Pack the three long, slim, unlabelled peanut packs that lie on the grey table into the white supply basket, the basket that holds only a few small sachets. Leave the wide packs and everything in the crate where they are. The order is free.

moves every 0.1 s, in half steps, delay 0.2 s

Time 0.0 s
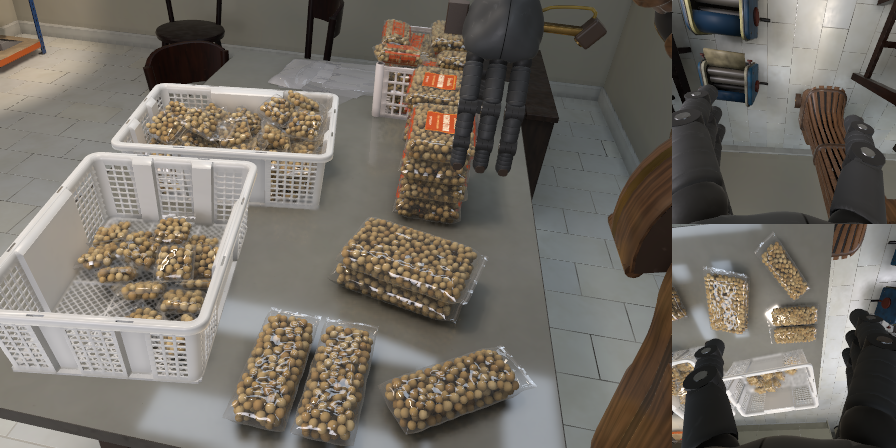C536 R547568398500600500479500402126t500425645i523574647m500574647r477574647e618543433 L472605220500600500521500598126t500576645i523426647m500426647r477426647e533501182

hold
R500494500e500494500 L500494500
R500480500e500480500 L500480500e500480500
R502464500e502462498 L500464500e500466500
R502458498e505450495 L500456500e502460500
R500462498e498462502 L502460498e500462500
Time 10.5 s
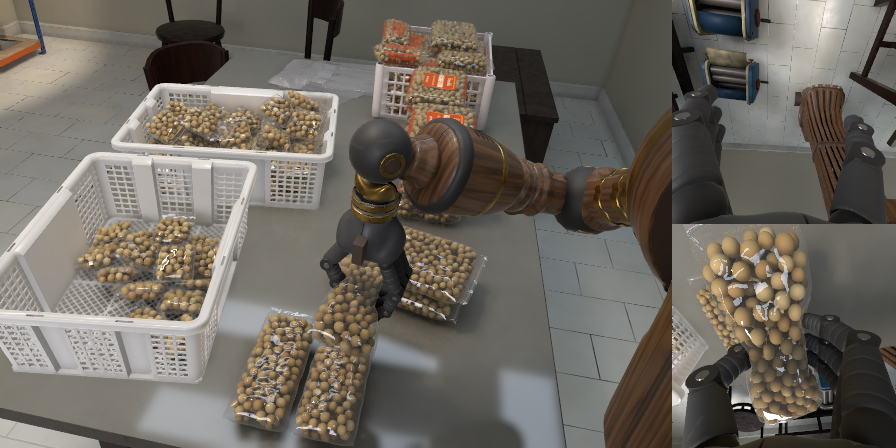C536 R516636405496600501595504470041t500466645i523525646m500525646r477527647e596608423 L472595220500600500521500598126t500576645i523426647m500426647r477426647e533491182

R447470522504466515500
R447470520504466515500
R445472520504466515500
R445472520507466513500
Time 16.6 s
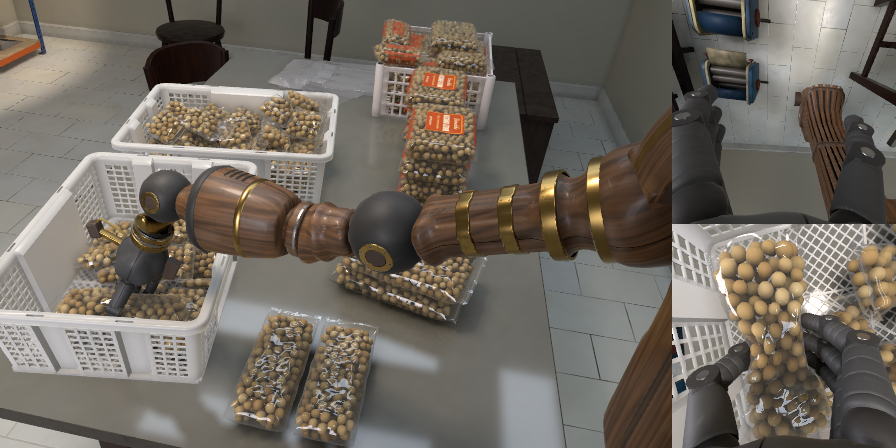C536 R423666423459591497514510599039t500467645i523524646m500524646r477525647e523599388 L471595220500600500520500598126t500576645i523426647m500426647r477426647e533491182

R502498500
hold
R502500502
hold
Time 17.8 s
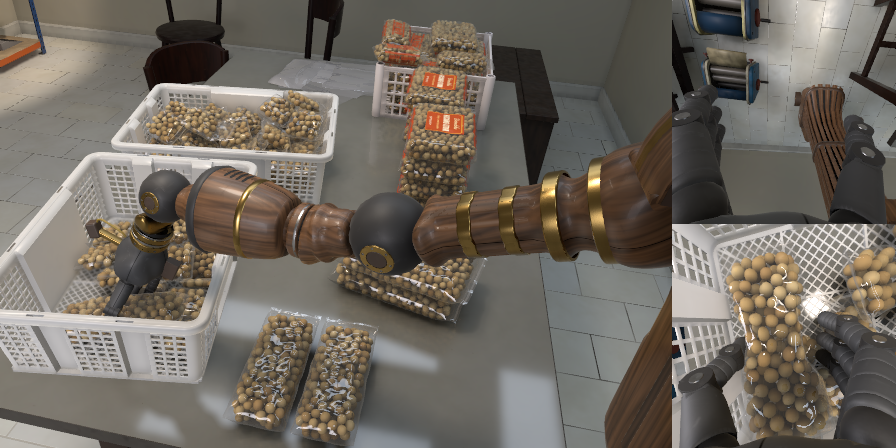C536 R423666423459591497514510599076t500452645i523546647m500546647r477546647e523599388 L471595220500600500521500598126t500576645i523426647m500426647r477426647e533491183

Rt500497500
Rt500499500m500502499
R500498498t500501500 L504498498
hold
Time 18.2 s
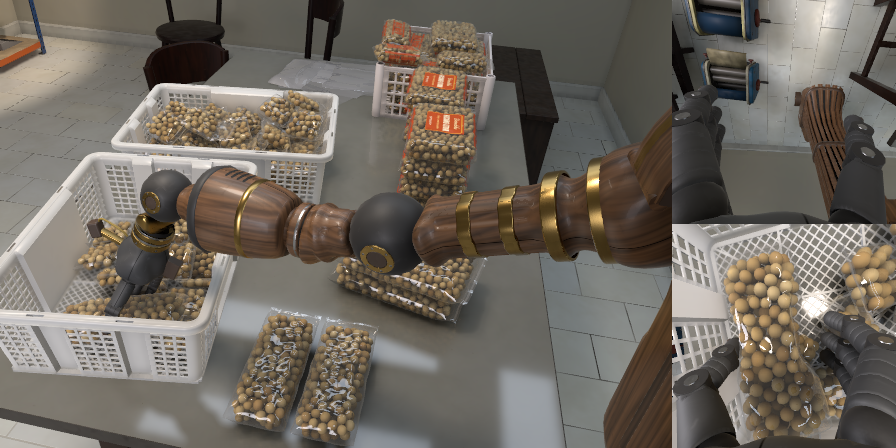C536 R423666423459591497514510598082t500447645i523548646m500547647r477547646e524600388 L471595221500600500521500598126t500576645i523426647m500426647r477426647e533491183

Rt500502500m500502500
hold
Rt500503500
hold
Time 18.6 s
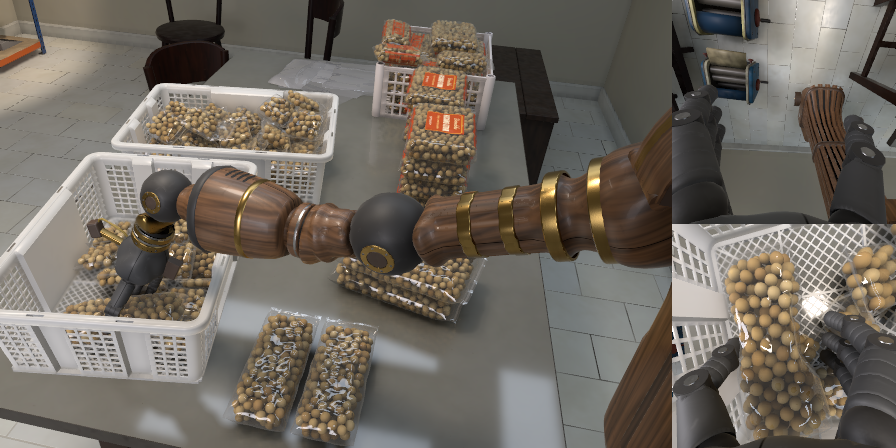C536 R423666423459591497514510599082t500448645i523548646m500548646r477548646e524600388 L472595221500600500521500598126t500576645i523426647m500426647r477426647e533491182

hold
hold
hold
Rt500502500
Rt500502501
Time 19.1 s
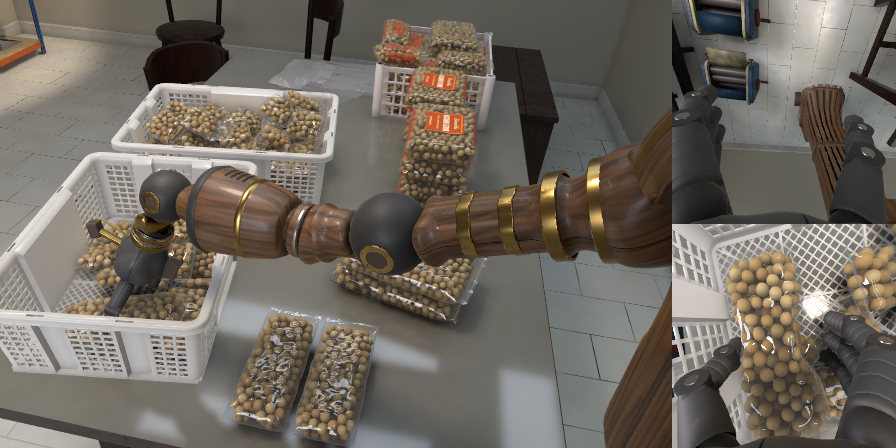C536 R423666423459591497514510599081t500450645i523548646m500549646r477548646e523600388 L472595220500600500520500598126t500576645i523426647m500426647r477426647e533491182

R502500500
Rm500500501
hold
hold
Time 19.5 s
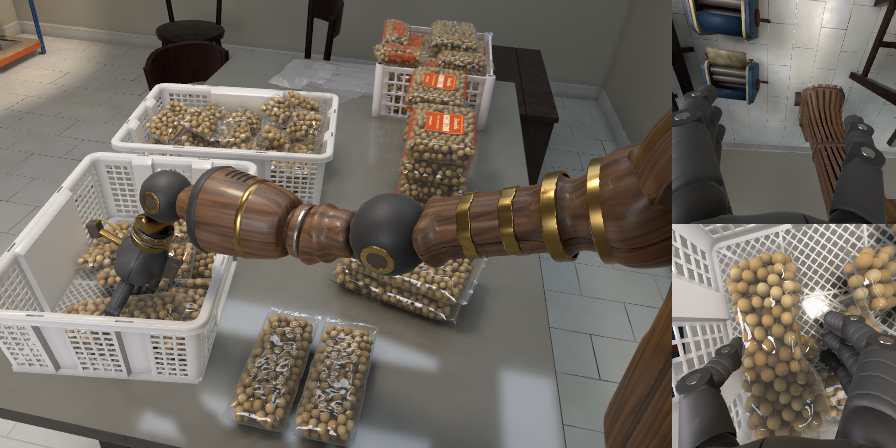C536 R423666423459591497514510599080t500451645i523548646m500549646r477548646e524600388 L472595221500600500521500598126t500576645i523426647m500426647r477426647e533491182

hold
R500498500t500499500
hold
hold
Rm500501499
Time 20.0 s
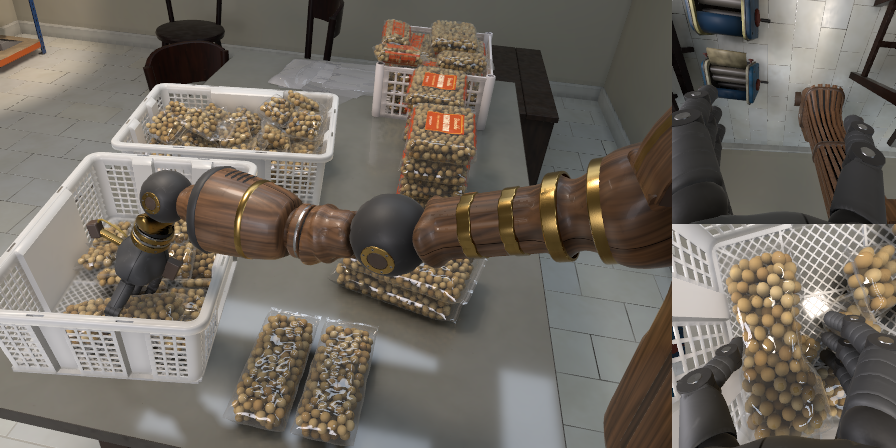C536 R423666423459591497514510599079t500451645i523548646m500548647r477548646e524600388 L472595221500600500521500598126t500576645i523426647m500426647r477426647e533491182

Rt500500499
hold
hold
R500482500t500498500i500501500m500502500r500502500
R500460502t500489500i500510500m500512500r500510500
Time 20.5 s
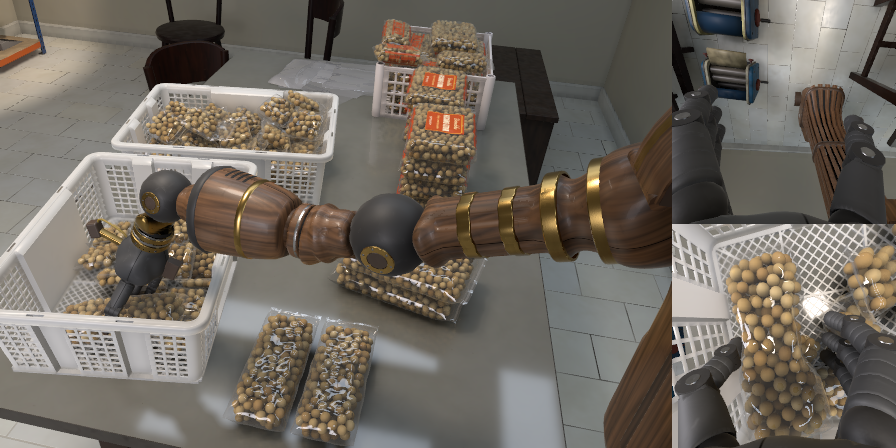C536 R423666423459591497514510599080t500450645i523548646m500548646r477548646e524600388 L472595221500600500521500598126t500576645i523426647m500426647r477426647e533491182

R502438502t500484499i500512500m500513500r500513500
R500420500t500488500i500510500
R500406500t500494500m500504500
R500398500498500500500t500499500m500501500
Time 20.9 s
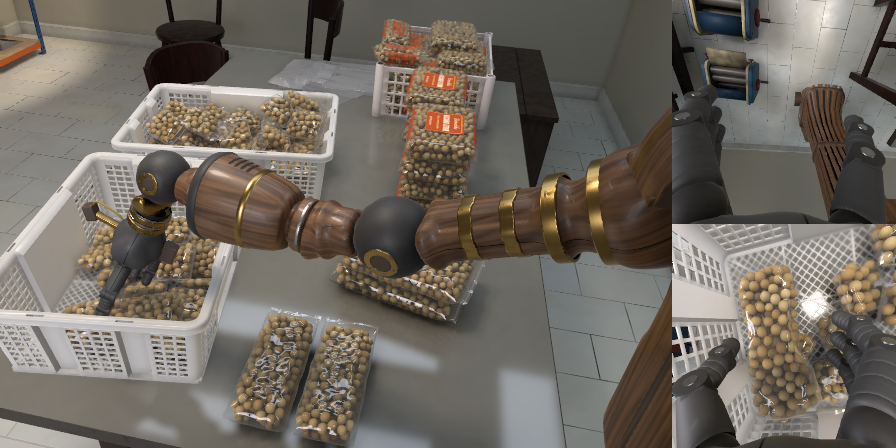C536 R423653423458591497514510599104t500438645i523559647m500560647r477559647e525601389 L472595221500600500521500598126t500576645i523426647m500426647r477426647e533491182

R502398500492502503500
R508404503487502508500
R517432506480504514500
R523462507474504519500
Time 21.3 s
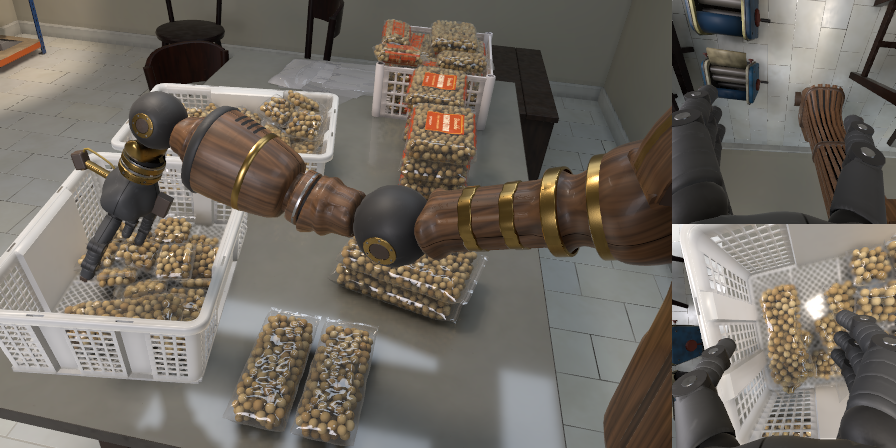C536 R423631423456589493515515598106t500438645i523560647m500561647r477560646e526598393 L472595220500600500521500598126t500576645i523426647m500426647r477426647e533491182

R527482507471504521500
R529488508471504523500
R533490508473502525500
R540490505475502527500
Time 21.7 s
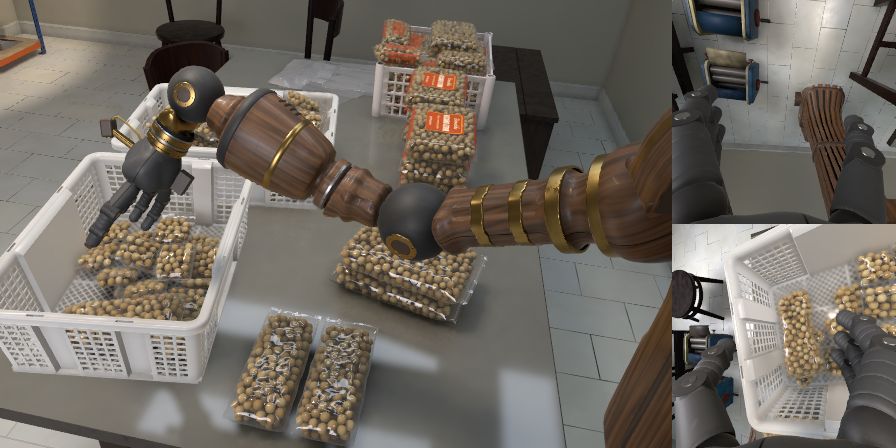C536 R429625424442578478514537592106t500438645i523560647m500561647r477561646e536604401 L471595221500600500521500598126t500576645i523426647m500426647r477426647e533491182

R546488502476502529500 L504498498
R550488500476502529500
R550490500477504527500
R551488494477504527500 L496500502
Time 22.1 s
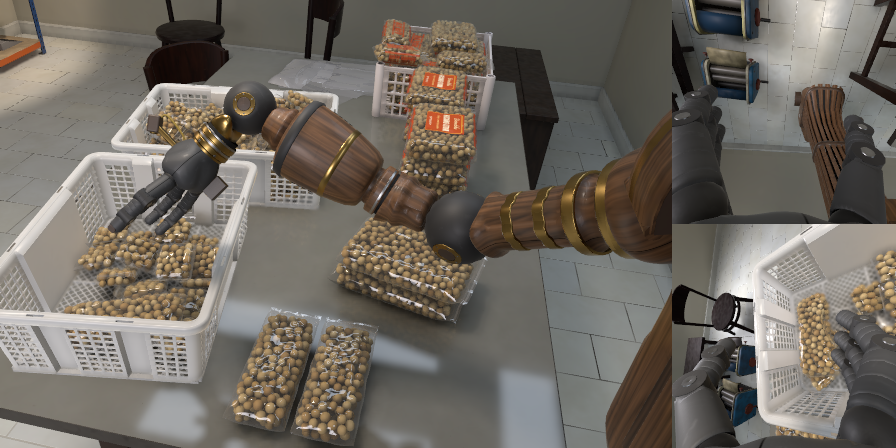C536 R438622424427559466506555584106t500438645i523561647m500561647r477561646e556612410 L472595220500600500521500598126t500576645i523426647m500426647r477426647e534491182

R554484484477504527500
R559480479477506527500
R557478475475508527500
R554480472473510525500
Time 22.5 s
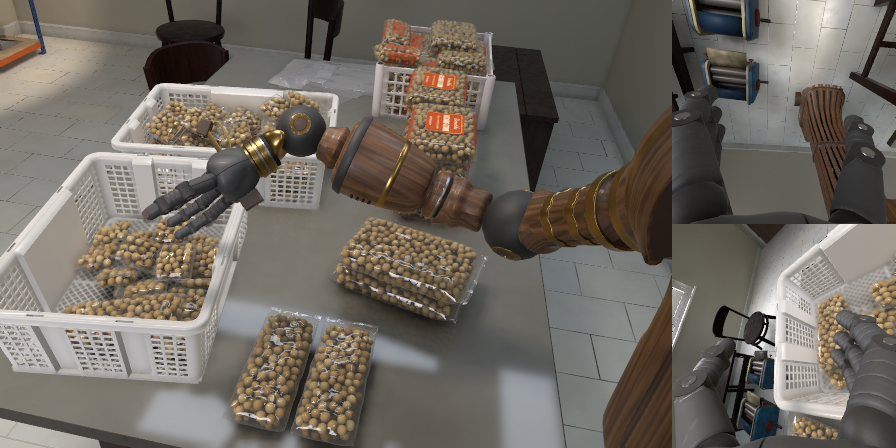C536 R450619421415537461496568573106t500438645i523561647m500561647r477561646e579614418 L471595221500600500521500598126t500576645i523426647m500426647r477426647e533491182

R549482474473512521500
R547484475474516517500
R545490477473520511500
R541494481473522507500
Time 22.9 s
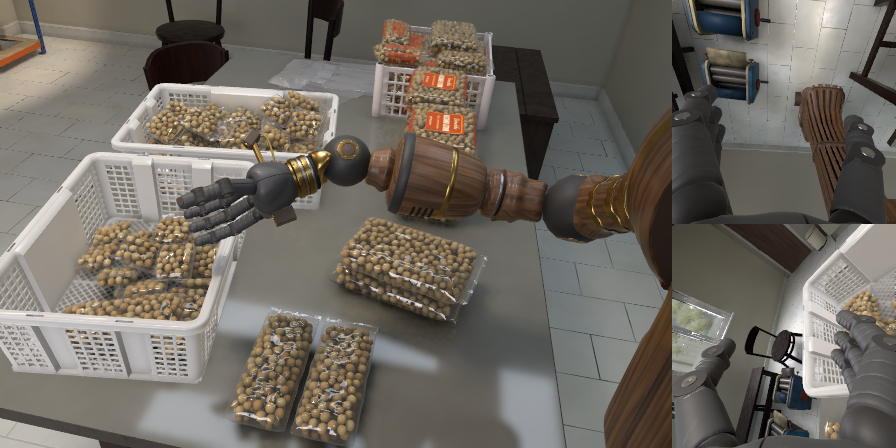C536 R461614416408515465491581559106t500438645i523561647m500561647r477561646e599608423 L472595220500600500521500598126t500576645i523426647m500426647r477426647e533491182

R536500484473524503500
R532506486474524499500
R525508489478520495500
R519512492485516492500
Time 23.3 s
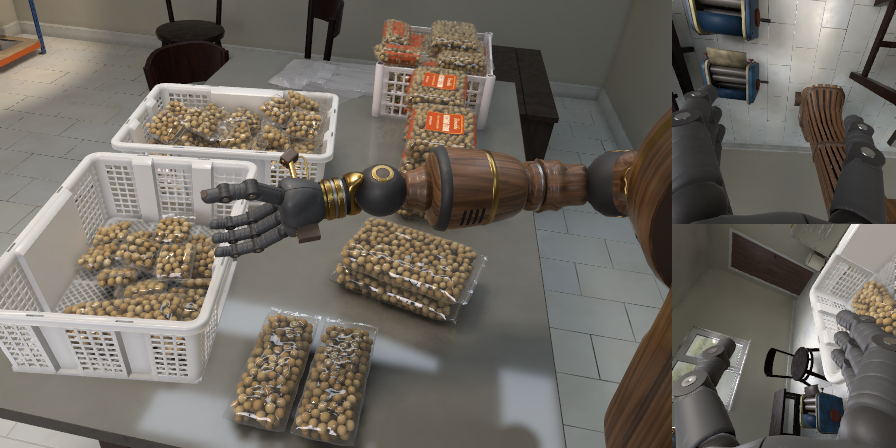C536 R469614412402508480499591542106t500438645i523561647m500561647r477561646e611600426 L472595220500600500521500598126t500576645i523426647m500426647r477426647e533491182

R517512494487514492500
R519514490483516488500
R524520487482520484500
R528526485482522480500
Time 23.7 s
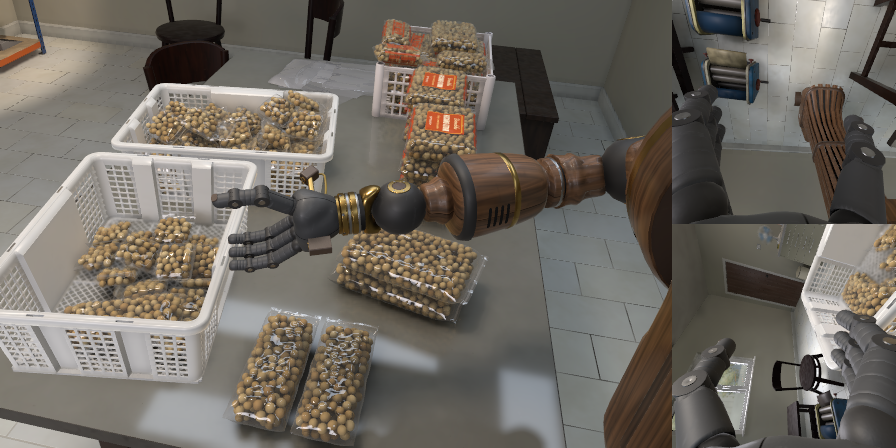C536 R473617410401513491510595530106t500438645i523561647m500561647r477561646e615595428 L472595220500600500521500598126t500576645i523426647m500426647r477426647e533491182

R528528483481520476500
R530530481481516474500
R529534479483514472500
R527534479485512472500
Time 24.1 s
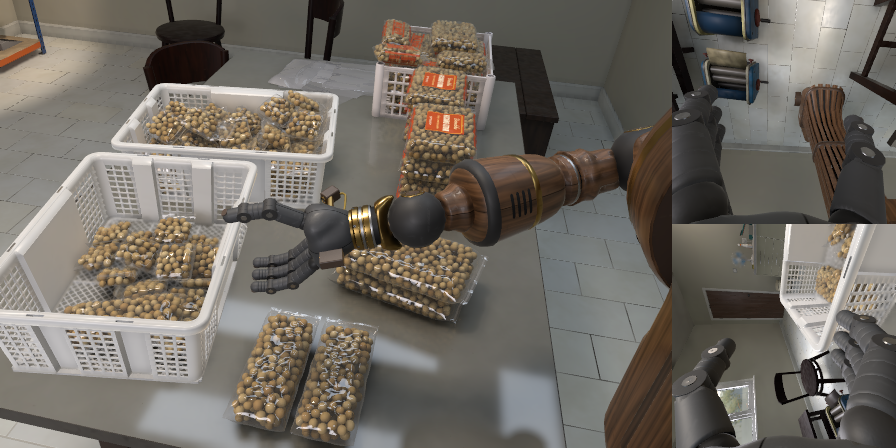C536 R480624407405530503530594513106t500438645i523561647m500561647r477561646e617592429 L472595220500600500521500598126t500576645i523426647m500426647r477426647e533491182

R527534479485510470500
R528532481486510468500
R530532481484508468500
R532532482484506468500
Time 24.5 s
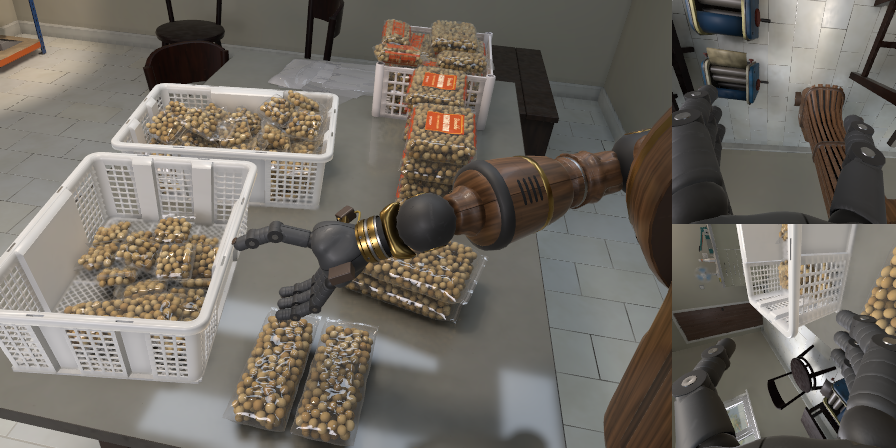C536 R486632403414551506551586499106t500438645i523561647m500561647r477561646e617594427 L472595220500600500520500598126t500576645i523426647m500426647r477426647e533491182

R532530486486506468500
R532528488486506468500 L500500502
R530528487484504468500
R529526489484504468500
